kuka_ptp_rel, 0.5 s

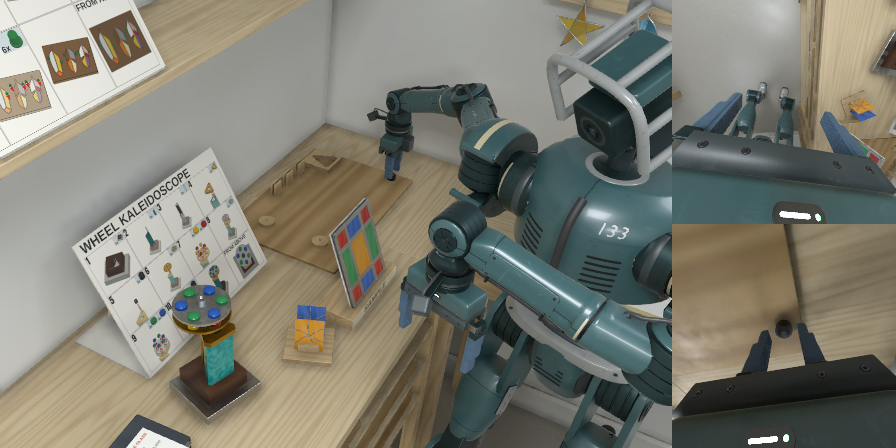R joints 97 142 -126 44 110 -65 -29, -255 -696 37, 0 0 -100, -96 -30 0, 38. L joints 103 8 -81 87 -77 102 -99, 415 -31 339, 0 0 -100, 0 -100 0, 110. Torso joints 454. Base. Camera 1119 415 1145, -58 -55 -60, -72 69 6

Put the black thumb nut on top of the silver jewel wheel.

R: PTP_REL {A1 2.67, A2 -0.65, A3 -1.24, A4 -2.42, A5 -0.78, A6 0.45, A7 -0.93}
